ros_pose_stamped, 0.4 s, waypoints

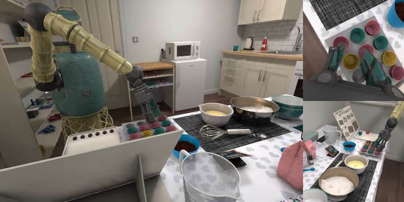R 785 183 57, 37 18 -91, 45 -89 1, 56. Base. Camera 1374 -229 424, -77 53 -37, 58 81 -5
pose: {position: {x: 0.7849, y: 0.1829, z: 0.0574}, orientation: {x: -0.950, y: -0.228, z: -0.208, w: 0.046}}
gripper: {position: 0.0561}
base: {forward: 0.0000, left: 0.0000, turn_left: 0.000}

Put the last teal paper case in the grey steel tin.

pose: {position: {x: 0.8033, y: 0.1355, z: 0.0847}, orientation: {x: -0.950, y: -0.227, z: -0.207, w: 0.049}}
gripper: {position: 0.0591}
